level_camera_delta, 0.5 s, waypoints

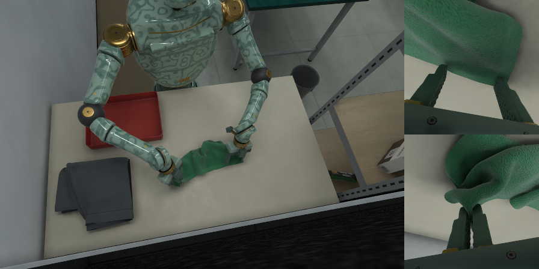R -40 1065 216, 35 92 -19, 48 0 88, 6. L 216 1111 320, -8 92 -38, 94 19 27, 66. Base. Camera 1136, 5 93 37, 100 -6 0

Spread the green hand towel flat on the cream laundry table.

R500500499500500500501 L522503473501510500501 B500500500
